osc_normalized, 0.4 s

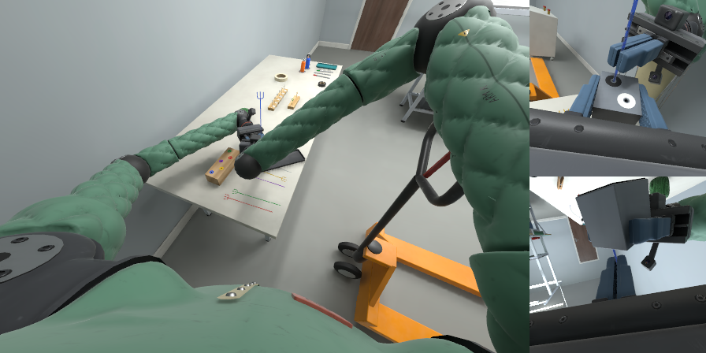R 690 164 209, 97 5 -24, -6 100 -5, 2. L 682 169 167, -78 -63 -2, -63 77 12, 48. Camera 139 22 670, 61 14 -78, 22 -97 0

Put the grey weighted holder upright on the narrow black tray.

[-0.015, -0.010, -0.056, 0.000, 0.000, 0.000, 0.99, 0.000, 0.000, 0.000, 0.000, 0.000, 0.000, 0.35]
